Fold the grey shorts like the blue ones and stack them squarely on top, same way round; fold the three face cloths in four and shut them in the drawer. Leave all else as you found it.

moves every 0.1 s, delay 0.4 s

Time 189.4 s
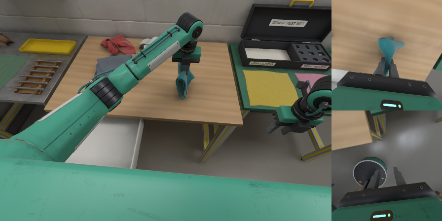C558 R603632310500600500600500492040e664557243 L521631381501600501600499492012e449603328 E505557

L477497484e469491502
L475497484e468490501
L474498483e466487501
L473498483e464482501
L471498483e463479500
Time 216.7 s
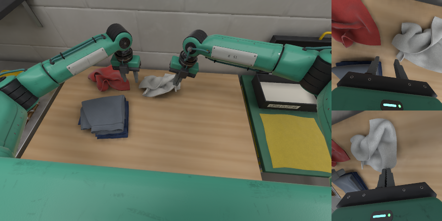C558 R514638372474597502596526493002e605571320 L460637376500600500600500492044e389592317 E505557

L519507496500503500500
R501499499 L519508496
L517509496500502500500
L514510496500503500496e511503504
L510511497500503500500e508502503
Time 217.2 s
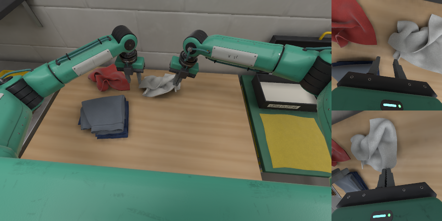C558 R514638372474596502596526493002e605571320 L466639376500600500600500490039e393593319 E505557

L507511498500502500500
L504513498
L502514499500501500500
L501515499
L501515499
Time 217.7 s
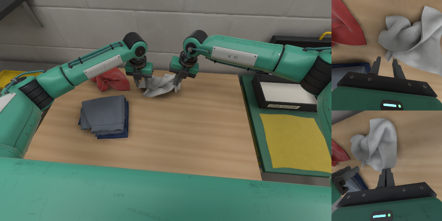C558 R514638372474596502596526493002e605571320 L473645374500600500599500485035e398596320 E505557

L501516499
L501516498
L500513498
L500508499
L500504499
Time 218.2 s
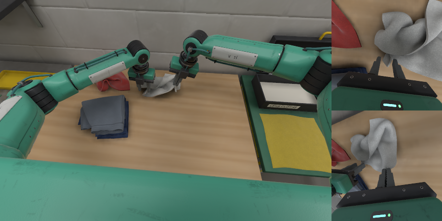C558 R514638372474596502596526493002e605571320 L475652374499600499599500484035e400599320 E505557

hold
hold
hold
hold
L500500500
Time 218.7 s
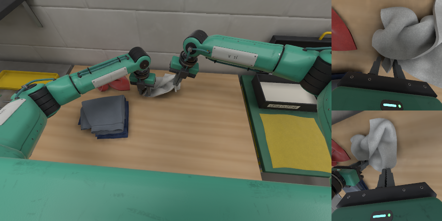C558 R514638372474596502596526493002e605571320 L475659374500600499599500484035e401602319 E505557

L500501500
L500502499
hold
L500500499
L500501499
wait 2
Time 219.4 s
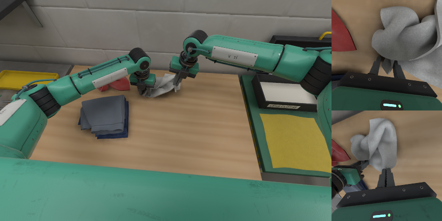C558 R514638372474596502596526493002e605571320 L475660374500600499599500484035e401602318 E505557

L500501499
L501502499500500500494
hold
L501501498500500501495
L502501498
L502502499500500500493
L502502499
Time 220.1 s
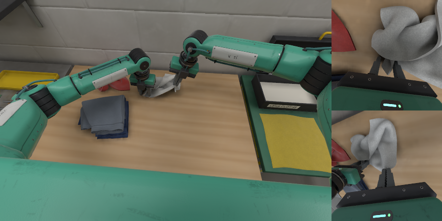C558 R514638372474596502596526493002e605571320 L475660374500600500599500484029e401602318 E505557

L501501499500500500496
L502501499
L502502499500500501495
L503502499
L503501498500500500495
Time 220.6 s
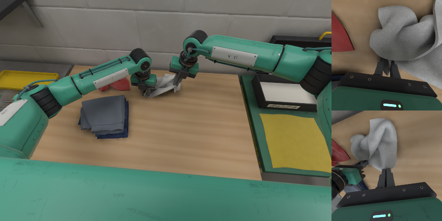C558 R514638372474596502596527493002e605571320 L476660374500600500599500484017e402602319 E505557

L503501498
hold
L503502498
hold
L502501498500500500490
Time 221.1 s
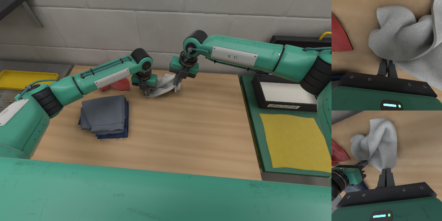C558 R514638372474596502596526493002e605571320 L477660374500600500599500484006e403602319 E505557

hold
hold
L501502499
hold
hold
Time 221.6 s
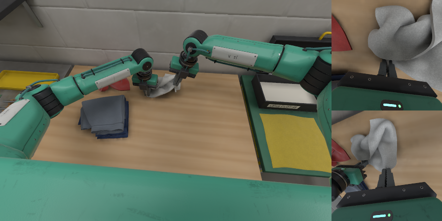C558 R514638372474596502596526493002e605571320 L477660374500600500599500484004e403603319 E505557

hold
R502502499500500499500
R505505498500501498500
R508508496500501497500
R511511495499502497500
R512513495499502496500
R511514495499502495500
R510515495499502495500
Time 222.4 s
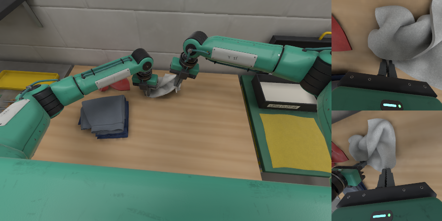C558 R515639372475597502597525492002e605571320 L477660374500600500599500484004e403603319 E505557

R509516495499502495500
R507517496499501493500
R506519496499501491500
R505519496500501490500
R506516497500500491540
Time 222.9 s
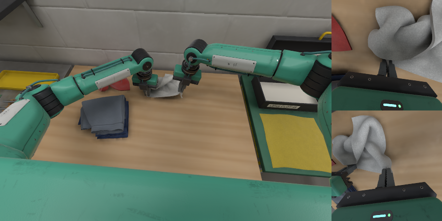C558 R521648369484599501598517488002e606572320 L478660374500600500599500484004e403603319 E505557

R509508497500500494540
R510500498500500497533
R509492499
R505488500
R503487502
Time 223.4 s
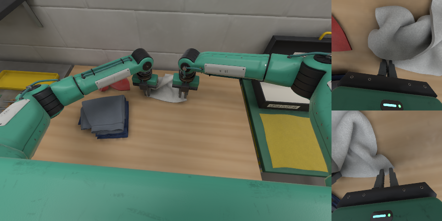C558 R524657368499600500599501487026e601574321 L478660374500600500599500484004e403603319 E505557

R502489502
R501493501
hold
hold
hold
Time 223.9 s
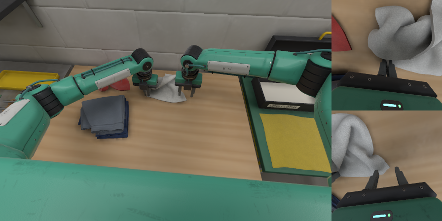C558 R527653368500600500599500487048e603572321 L478660374500600500599500484004e403603319 E505557

hold
R500500499
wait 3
R498500499500497500500
R497500499500495501500
R496500499500492501500
R495500499500489502500
R494502498500487502500
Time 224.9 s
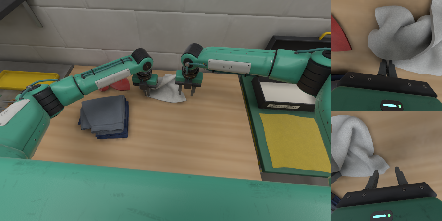C558 R527652369500600500599500488048e603571321 L478660374500600500599500484004e403603319 E505557

R494503498500487503500
R495503498500487503500
R497504499500487502500
R498505499500488502500
R498506499500490502500
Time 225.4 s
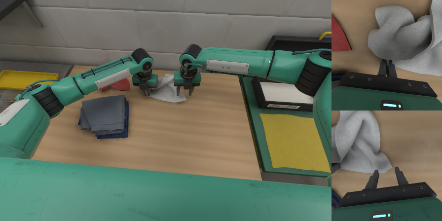C558 R525653368497600500600503506048e603572321 L478660374500600500599500484004e403603319 E505557

R499508499500494501500
R500510499
R501510499
R501507500
R500503500
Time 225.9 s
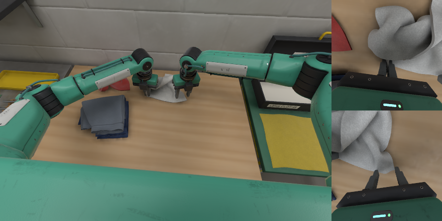C558 R523656368493600498596507527048e602574321 L478660374500600500599500484004e403603319 E505557

hold
hold
hold
R500500499
R500501499
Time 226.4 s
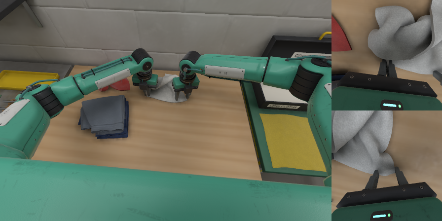C558 R523660368494600498596507527048e601576321 L478660374500600500599500484004e403603319 E505557

R500502499
R500503499
R500503499
R500503499
R500502499
R500502499
hold
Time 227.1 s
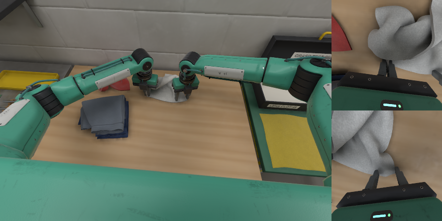C558 R523660368494600498596507527048e601577321 L478660374500600500599500484004e403603319 E505557

hold
R500503499500500500492
R499502498
R498502498499500501493
R497502498
R497502498500500500495
R497502498500500500500
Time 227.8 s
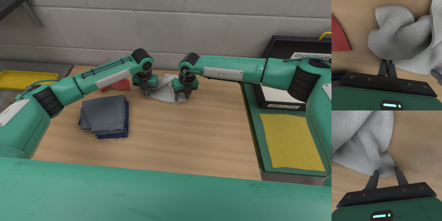C558 R523661368494600499596506527041e601577321 L477660374500600500599500484004e403603319 E505557

R497501498500500501493
R497502498
R497502498500500500494
R497501497
R497501497499500500493
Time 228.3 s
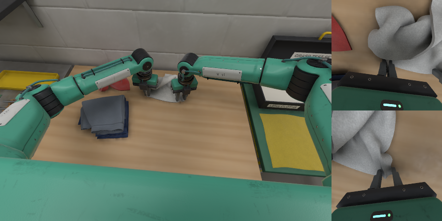C558 R522661368494600498596506527029e600578321 L477660374500600500599500484004e403603319 E505557

R497502498
R497502499500500500496
R497502498
R497502498
R497502498
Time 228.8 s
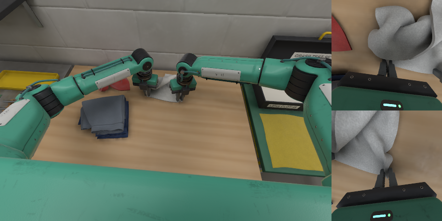C558 R520661367494600498596507527011e599578322 L478660374500600500599500484004e403603319 E505557

R498502498
R499502498
hold
hold
hold
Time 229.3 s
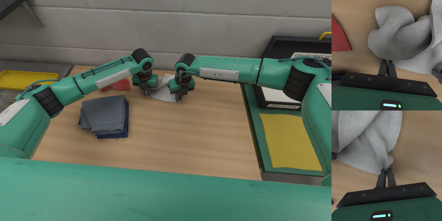C558 R519661367494600498596506527007e598578322 L477660374500600500599500484004e403603319 E505557

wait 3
R501498499500501500500 L501497498
R502492499500503499500 L501492498500499500500
R504484499500505498500 L501485497
R504477499500507497500 L501479496500498500500
R505472498501508496500 L501475496500498500500
R506471498501508497500 L502473496500498500500
R507471499500506498500 L503472496500498500500
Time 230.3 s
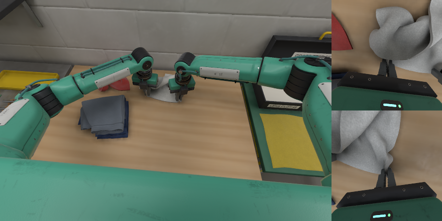C558 R519659366495600498597505524007e598577322 L478658374500600500599500485004e403602319 E505557

R507471498499505499500 L503472496
R507471498500504500500 L504471496500498500500
R508471497500504500500 L505470495
R508471497500504500500 L506471494
R508471497500504500500 L507471494500499500500e505487508
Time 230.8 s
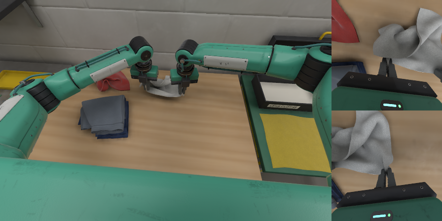C558 R522645366500600500599500512007e601569322 L479645372500600500599500488004e402598321 E505557

R508471496500504500500 L508471494500498500500e503482509
R509472495500504499500 L507471493e502475511
R508472495500504500500 L507472493500499500500e501471511
R508473495500503500500 L507472493500498500500e502472510
R509473495500503500500 L507472492e503477508
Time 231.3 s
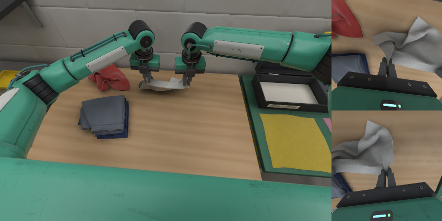C558 R526630365499600500600501504007e606561321 L482630370500600500599500490004e403593324 E505557

R509473494 L507472491e503477507
R508471492500502500500 L507472490e504475507
R509471490 L507471489e504471507
R509471488500501500500 L508470487e503470506
R509471486500501500500 L508470486e503467505
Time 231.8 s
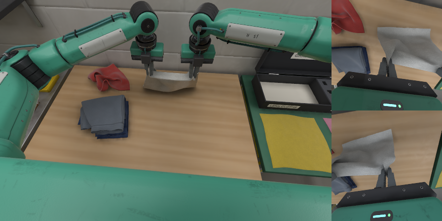C558 R530615363499600500600501498007e611553318 L485615366500600500600500492004e403579329 E505557

R510472485500502499500 L508471485e504469504
R509473483 L508473484e504475503
R509475482499501500500e504495496 L508476483e505478502
R509478481499501500500e511489491 L508478482e505476501
R509483480500502500500 L508482481e504481501
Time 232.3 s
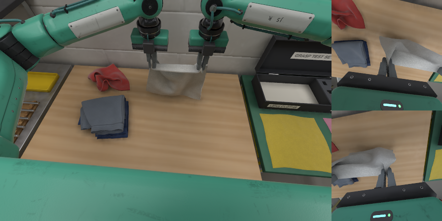C558 R535600358499600500600501496007e617546315 L489600361500600500600500492004e403564331 E505557

R509487479 L507487480
R508491479 L506490479
R508493477 L506493478
R508494474 L506495475
R508495472 L505495472
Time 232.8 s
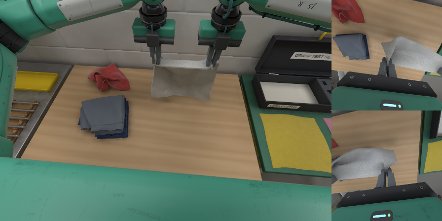C558 R539589349499600500600501493007e623539310 L494589352500600500600500492004e405551332 E505557

R507496472 L505496471
R506497473 L504497473
R505499478 L503498479
R503500484 L501499485
R502500491 L500500492
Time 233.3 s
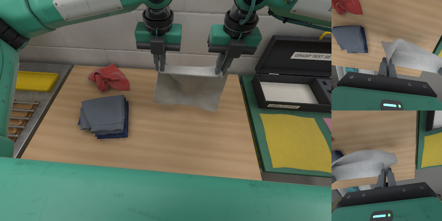C558 R543586336499600500600501493007e630538304 L498586339500600501600500492004e407549333 E505557

L499500496
R500499499
hold
hold
hold
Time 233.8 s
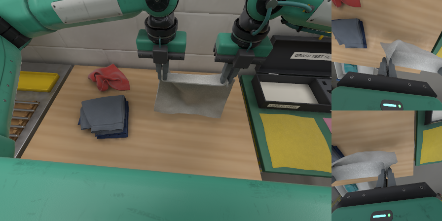C558 R545585328499600500600501493007e634538301 L499585331500600500600500492004e409548334 E505557

hold
hold
hold
hold
hold
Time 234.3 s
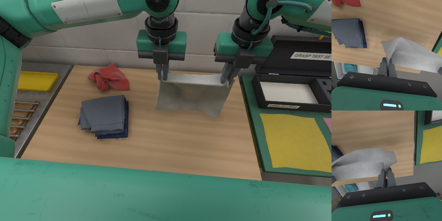C558 R545585328499600500600501493007e634538301 L499585331500600500600500492004e409548334 E505557

hold
hold
hold
hold
hold
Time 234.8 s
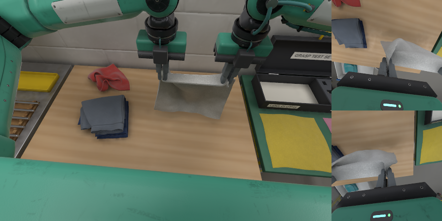C558 R545585328499600499600501493007e634538301 L499585331500600500600500492004e409548334 E505557

hold
hold
hold
hold
hold
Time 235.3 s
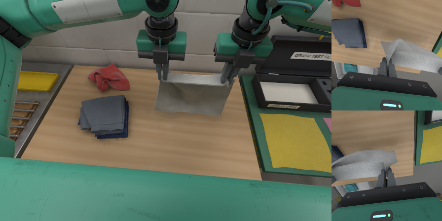C558 R545585328499600499600501493007e634538301 L499585331500600500600500492004e409548334 E505557

hold
hold
hold
hold
hold
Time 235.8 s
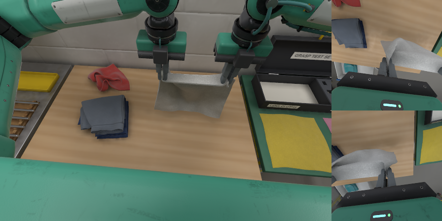C558 R545585328499600499600501493007e634538301 L499585331500600500600500492004e409548334 E505557

hold
hold
hold
hold
hold
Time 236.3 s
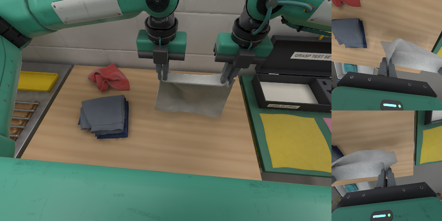C558 R545585328499600499600501493007e634538301 L499585331500600500600500492004e409548334 E505557

hold
hold
hold
hold
B497500500
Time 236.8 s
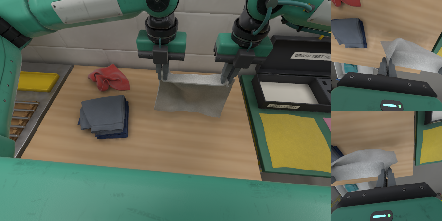C558 R545585328499600499600501493007e634538301 L499585331500600500600500492004e409548334 E505557

B488499500
B475498500
B463497500
B453496500
B445496500
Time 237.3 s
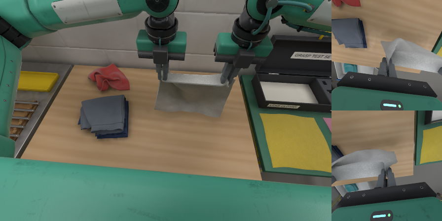C558 R545585328499600499600501493007e634538300 L499585331500600500600500492004e409548333 E505557

B438496500
B435495500
B434495500
B437495500
B442495500
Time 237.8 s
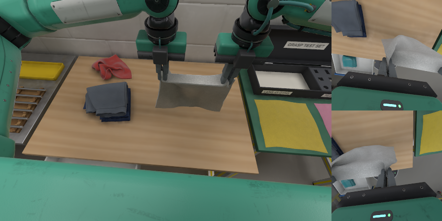C558 R545585327499600500600501493007e634538303 L499585330500600500600500492004e409548337 E505557

B448496500
B456497500
B467498500
B480498500
hold
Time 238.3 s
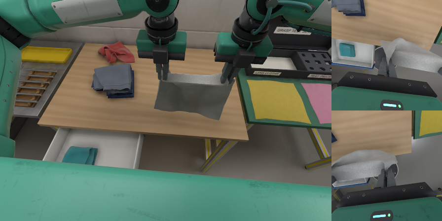C558 R545585328499600500600501493007e634538304 L499585331500600500600500492004e409548338 E505557

hold
hold
hold
hold
hold
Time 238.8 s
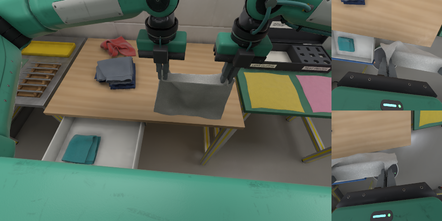C558 R545585329499600500600501493007e634539302 L500585332500600501600500492004e409548336 E505557

hold
hold
R499500500500500500500 L499500500500500500500
R499499498 L499499498
L499499498
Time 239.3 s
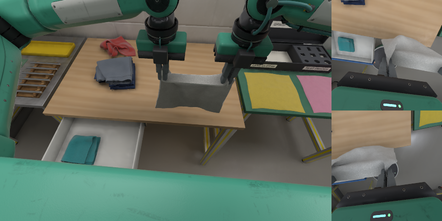C558 R545585328499600500600501493007e634538301 L499585331500600500600500492004e409548334 E505557

R500500499 L499500499
R499505499 L499505500
R498511499 L498510500
R497518498500500499500 L498516499
R496522498 L498521499
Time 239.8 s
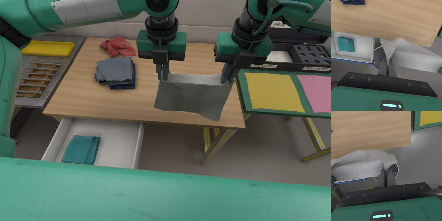C558 R545585328499600500600501493007e634538301 L500585331500600500600500492004e409548334 E505557

R497524498 L499523499500499500500
R498524501 L499524500
R499523506 L500523505
R500522512 L500522512
R500520518e495507505 L501520518
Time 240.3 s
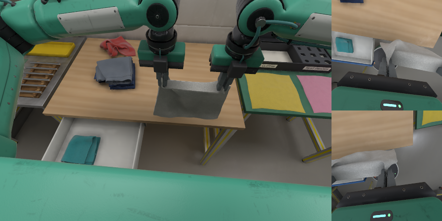C558 R544594327500600500600500493007e633542302 L499593331500600500600500492004e408552334 E505557

R501519521e495506505 L502519521
R501516522e496509505 L502518522
R501515521 L501516521
R501514522 L501514521
R501514522 L501513523
